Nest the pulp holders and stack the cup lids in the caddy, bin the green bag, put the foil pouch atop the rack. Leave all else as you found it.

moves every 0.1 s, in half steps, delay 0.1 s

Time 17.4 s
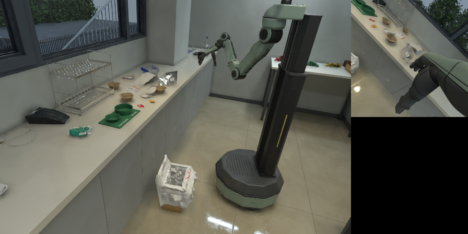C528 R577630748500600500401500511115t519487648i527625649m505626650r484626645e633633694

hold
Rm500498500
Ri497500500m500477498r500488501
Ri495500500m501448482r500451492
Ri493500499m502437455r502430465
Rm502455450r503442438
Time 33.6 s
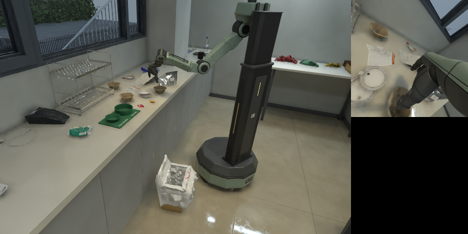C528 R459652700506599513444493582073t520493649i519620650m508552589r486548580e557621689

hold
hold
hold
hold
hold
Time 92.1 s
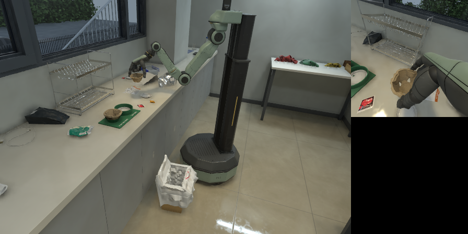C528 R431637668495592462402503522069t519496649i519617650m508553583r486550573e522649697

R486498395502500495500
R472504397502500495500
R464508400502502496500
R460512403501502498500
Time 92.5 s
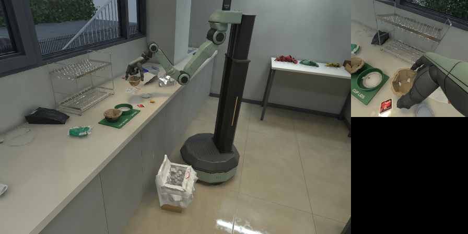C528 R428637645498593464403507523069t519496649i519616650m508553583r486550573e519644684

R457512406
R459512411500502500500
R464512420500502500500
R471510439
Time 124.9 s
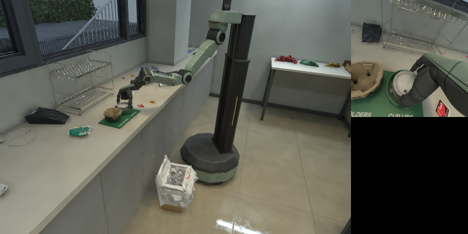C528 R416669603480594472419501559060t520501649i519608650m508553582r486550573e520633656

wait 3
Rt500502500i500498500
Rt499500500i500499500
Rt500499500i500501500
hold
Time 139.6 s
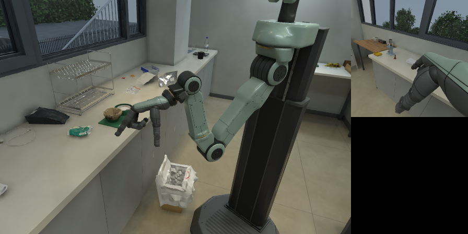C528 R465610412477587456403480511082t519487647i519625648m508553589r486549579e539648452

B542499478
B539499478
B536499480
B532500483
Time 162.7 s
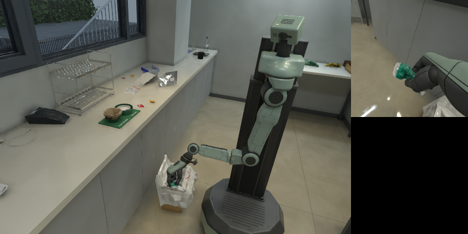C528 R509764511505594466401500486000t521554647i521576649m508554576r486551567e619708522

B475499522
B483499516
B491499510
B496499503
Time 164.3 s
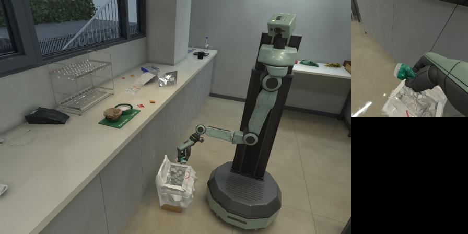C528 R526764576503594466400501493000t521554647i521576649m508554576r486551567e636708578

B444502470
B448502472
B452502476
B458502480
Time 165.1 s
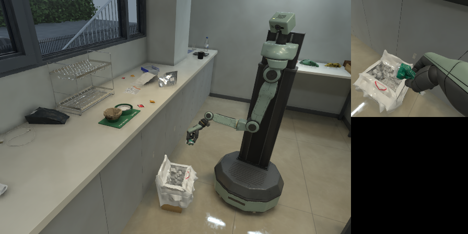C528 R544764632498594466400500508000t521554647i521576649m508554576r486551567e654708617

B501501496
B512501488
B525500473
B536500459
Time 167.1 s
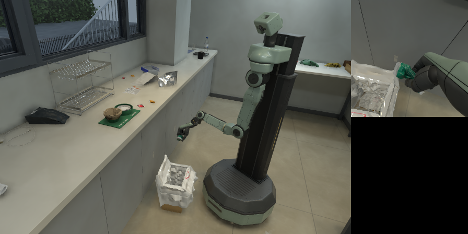C528 R524764644487594469409500541000t521554647i521576649m508554576r486551567e623708594

R485512436500496500500
R482516413500494500500
R480518403500492500500t499504499i500496499
R478522398499492502500t500506498i501494499
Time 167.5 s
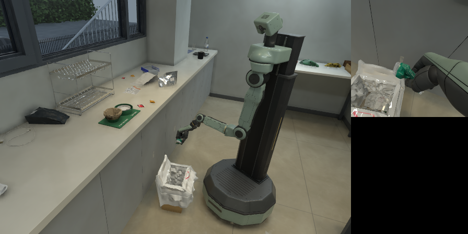C528 R521766631488594468407501538000t521554647i521576649m508554576r486551567e626708590

R478520398499492502500t500507497i501492498
R478520398499492502500t500509497i502490498
R478522402499494502500t500510496i502488497
R485542427499496502500t500512495i502487496
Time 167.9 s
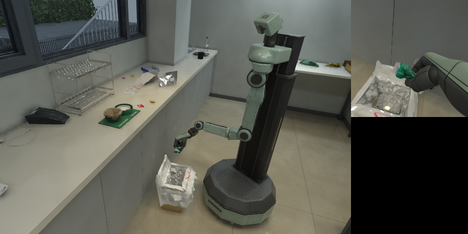C528 R517771609489594468405500532000t521555647i521576649m508554576r486551567e631708586

R491564456497496501500t500513495i502486496
R496578480
R500584496
R501586503
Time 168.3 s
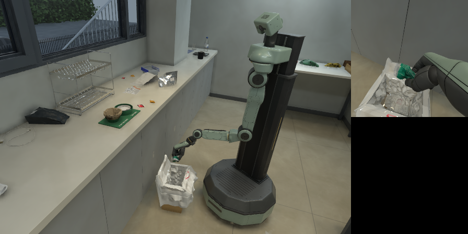C528 R514784597490594467404500529000t521555647i521576649m508554576r486551567e629708587

R499584502
R500580500
R502574501
R501556503
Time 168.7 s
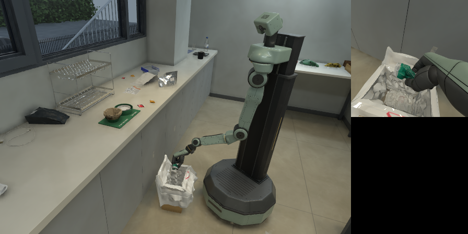C528 R514803597490594466404500529000t521555647i521576649m508554576r486551567e621708589

R501540503
R500524500
R500512500t500508497i501491497
R500504500t500506498i501492498
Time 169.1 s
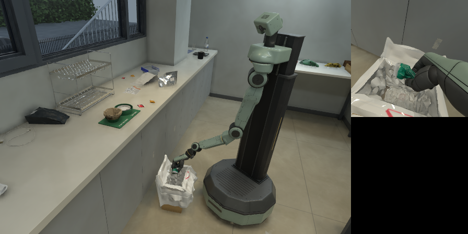C528 R514813597490594467404500529000t521555647i521576649m508554576r486551567e615707591

Rt499503499i500495499
Ri501495499
hold
hold
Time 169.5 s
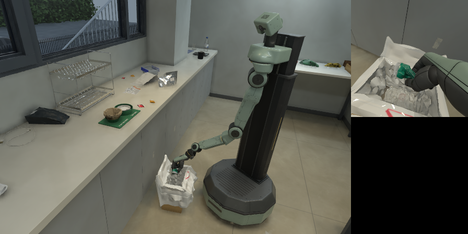C528 R514813597490594467404500529000t521555647i521576650m508554576r486551567e614707592

hold
Rt499493501i500501500m500500502r500499502
Rt499474503i499513501m500499505r500497507
Rt500469502i499521500m500497510r500498508
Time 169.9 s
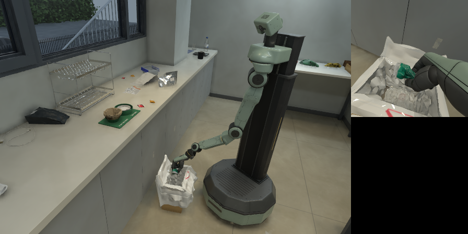C528 R514813597490594467404500529000t521553648i521576650m508554576r486551568e614707592

Rt500468500i499520500m500499510r500499507
Ri499510500m499501508r500500506
Rt499490499m499501504
Rm500500502
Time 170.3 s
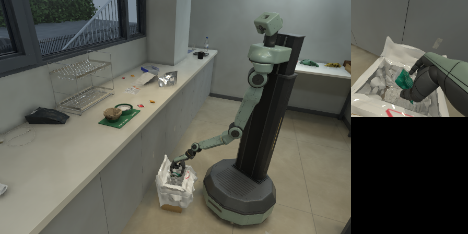C528 R514813597490594467404500529040t520517649i520599650m508552588r486549577e614707592

hold
hold
Rt500501500
hold
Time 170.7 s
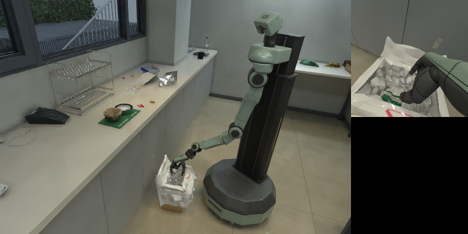C528 R514813597490594467404500529043t519513649i519599650m508552590r486549580e614707592

hold
hold
hold
hold
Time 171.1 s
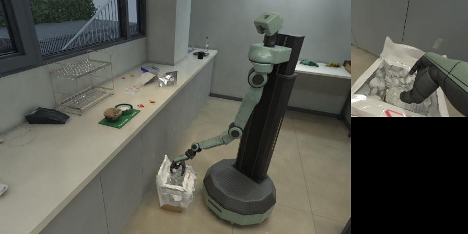C528 R514813597490594467404500529042t519514649i519599650m508552590r486549580e614707592

R500494500
R500468500t500502500i500499500
R500438500t501506500i501495500m500500498r500500499
R500420500t500501500i500500499m499500500r500499500
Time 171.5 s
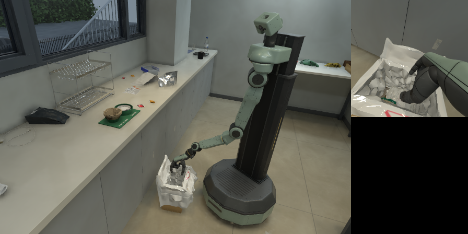C528 R514808597490594467404500529041t519515649i519598650m508552590r486549580e620708590

R500412500t500499500i500500499m500500501
R502406505500500500500m500500501r500500501
R504400511501502498500
R507402527501506498500
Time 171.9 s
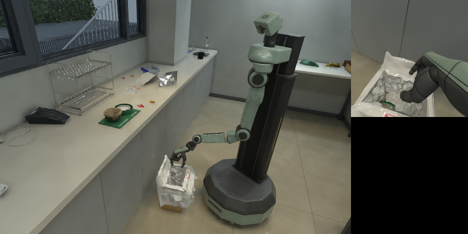C528 R515791598490594468405500530039t520516649i519597649m508552590r486548580e627708587

R511408544501510498500
R515414555502512496500
R515414559504512495500
R515414559504514495500
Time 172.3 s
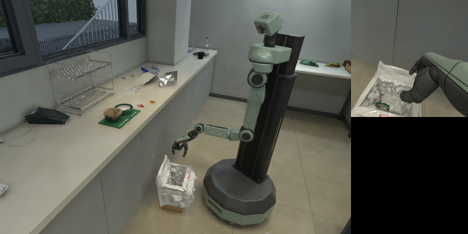C528 R517770607489595470407501537040t520515649i519597649m508552590r486548580e633708585

R514414557504514495500
R513414559504514495500
R510412560504514495500
R509412559503514497500
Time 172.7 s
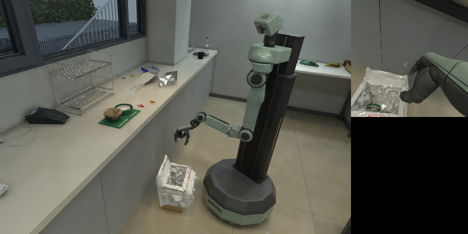C528 R520750620488596474412502547040t520515649i519597649m508552590r486548580e632708586

R509412559502514496500
R506412560502514495500
R503414561505514494500
R503414563504514495500
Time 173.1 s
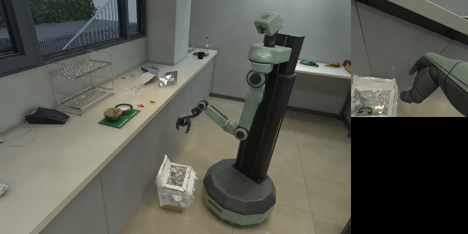C528 R522731633488597478418503557040t520515649i519597649m508552590r486548580e624708590

R501414562504514495500
R498414563504514495500
R496416566504516495500
R494418567504516495500
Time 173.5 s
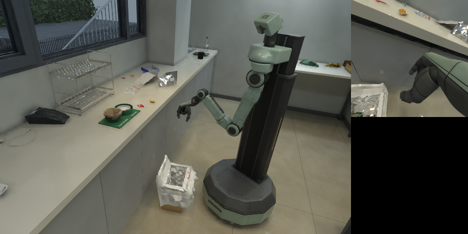C528 R523712647488598482425503566040t520515649i519597649m508552590r486548580e612706600

R494420567504514495500
R491422568504514495500
R488422571504516495500
R487426573507516494500
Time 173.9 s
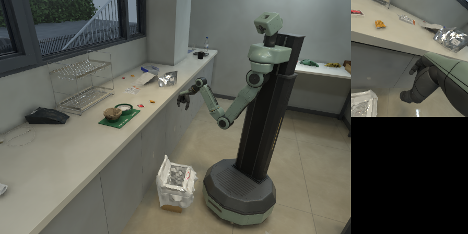C528 R521694663489598486433503575040t520515649i519597649m508552590r486548580e597699613

R484428574506516496500
R483430576504516495500
R483430578504516495500
R482434580506516496500
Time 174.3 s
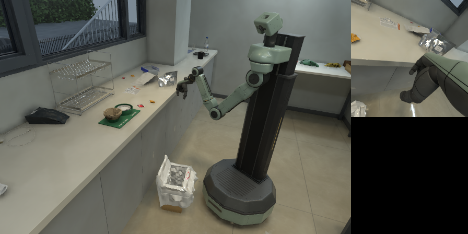C528 R517676682492599491445503583040t520515649i519597649m508552590r486548580e581684631

R480436579506516496500
R479438581506516496500
R478442582505514498500
R477444584505514498500
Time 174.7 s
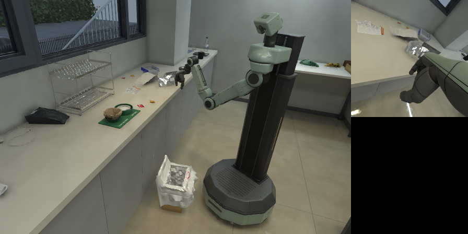C528 R513663698494600495454502589040t520515649i519597649m508552590r486548580e574673639

R477444586508516497500
R477446586508516497500
R477448586507516499500
R477450586507514499500
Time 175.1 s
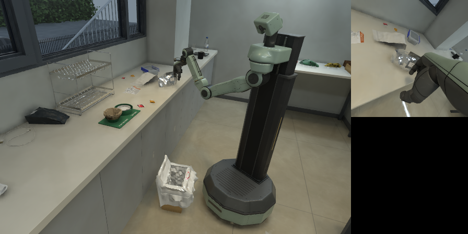C528 R508651717497600499465500594040t520515649i519597649m508552590r486548580e567656649

R476452582505514498500
R479456576505514498500
R480462570507512499500
R483468562507510499500
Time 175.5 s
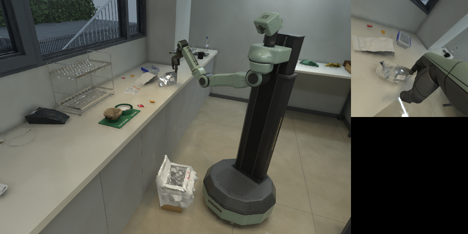C528 R503640735499600501475499597040t520515649i519597649m508552590r486548580e562635657

R486474551504508500500
R487480538504506500500
R491488525
R494496513
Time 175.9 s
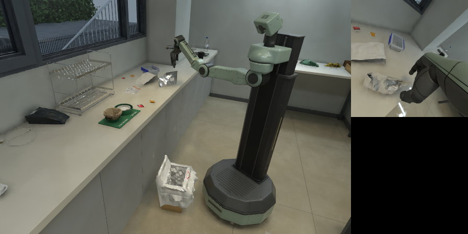C528 R500633747501600504482497598040t520515649i519597649m508552590r486548580e561618661

hold
hold
hold
Ri500501501
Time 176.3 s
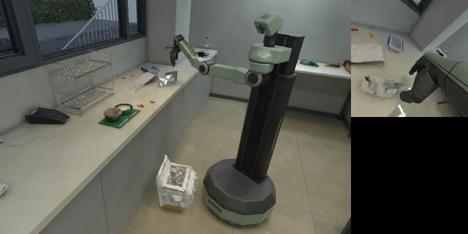C528 R499633749501600505482496598040t520515649i519597649m508552590r486548580e561616661

Rt500496501i501505502m500500506
R500500500500502500500t500487501i504510502m499506527
Rt500480500i508520500m498533550
Rt500479498i508519499m498560550
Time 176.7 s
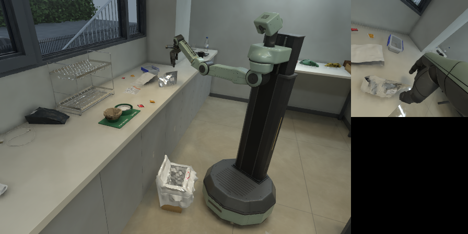C528 R499633749501600505483495598048t520510650i521603651m508552600r486548580e561616661

Rt500484498i507512499m501562529
Ri504507498m503534509
Rm502518500
Rm501508499
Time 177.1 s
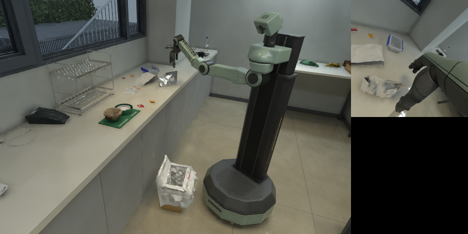C528 R499633749501600505483495598112t520488648i530621650m507618651r486548580e561615661

hold
hold
hold
R492508499505490504500t500508501i500500499m500497500
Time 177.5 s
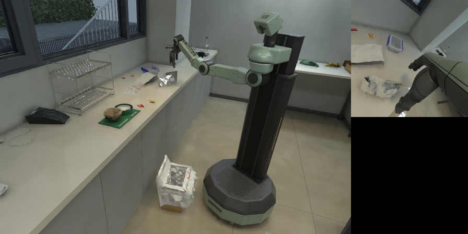C528 R499633749501600505483495598115t520487647i530621651m508626650r486548580e561615661

R483518499508480510500t500511501i500496499m500493500
R476526500511476514500t500513501i500494499m500491500
R473528501511472514500t500511500i501493498m500490500
R473532501513470515500t500511500i501493499m500490500
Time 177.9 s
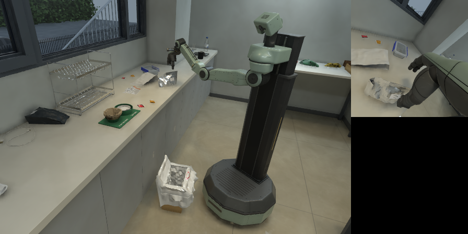C528 R494637749492599511469487594097t520500649i530614650m508617650r486548580e563625661

R477532503512474517500t500511500i500492500m500489500
R485542500507484510500t500507500i500491500m500489500
R496550500503494503500t500505500i500494500m500489500
R498554499t500503500i500495500m500495500
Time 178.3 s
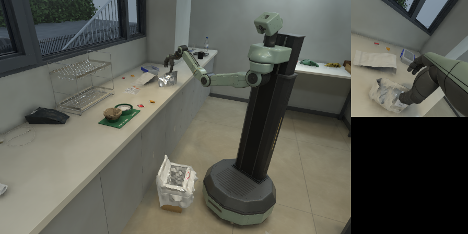C528 R490646750482597516455478587073t520511649i531603650m508603650r486548580e567638660

R500550500t500503500i500495500m500496500
R503546499t500503500i500497500r500500499
R502542501t499500500m500499500
R500534500t500502500i500498500m500498500
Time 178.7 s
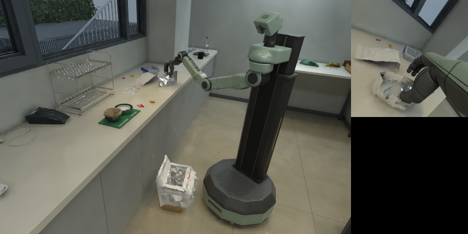C528 R490657750481597516456477587064t520515649i531599650m508598650r486548580e568645658

R500524500t500508499i500495500m500496499r500500498
R501514498t500501500i500499500m500499500r500500501
R500506500t500498500r500500501
hold
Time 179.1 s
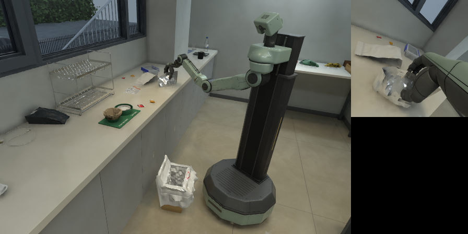C528 R490661750481597516456477587058t520518648i531596650m508596650r486548579e569648657

hold
hold
hold
hold
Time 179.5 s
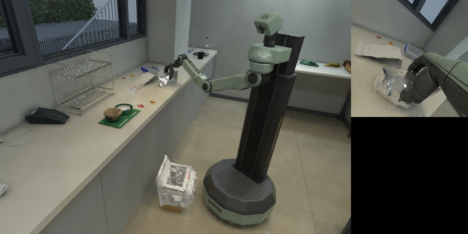C528 R490662750481597516456477587062t520516648i531597650m508597650r486548580e569648657

R503498499
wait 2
R500500500
hold
Rt500502500i500498500m500498500
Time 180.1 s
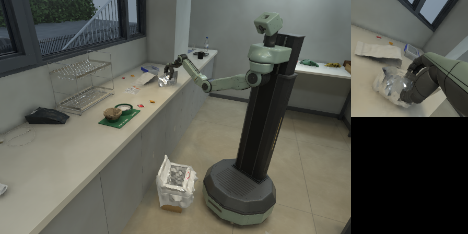C528 R490661750481597516456477587062t520516648i531597650m508597650r486548580e569648657

Rt500505500i500495500m500495500
Rt500505500
Rt500504500i500495500m500495500
Rt500504500i500495500m500495500
Ri500495500m500495500
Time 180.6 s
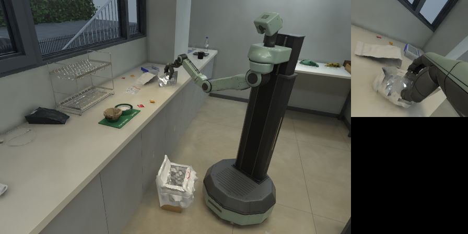C528 R490661750481597516456477587051t520521648i531591650m508591650r486548580e569648657

Rt500504500i500495500m500495500
Rt500504500i500495500m500495500
Rt500504500i500496500m500495500
Rt500504500i500495500m500495500
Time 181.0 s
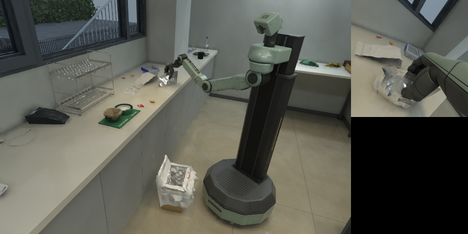C528 R490661750481597516456477587040t520525649i531584650m508584650r486548580e569648657

Rt500504500i500496500m500495500
Rt500504500i500495500m500495500
Rt499504500i500495500m501495500
Rt499504500i500495500m501495500
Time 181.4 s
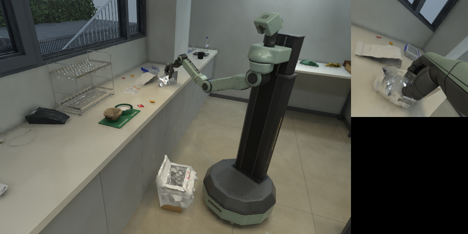C528 R490661750481597516456477587029t520530649i531579650m508577650r486548580e569648657

Rt500504500i500495500m500495500
Rt500505500i500495500m500495500
Rt500505500i500495500m500495500
Rt500505500i500495500m500495500
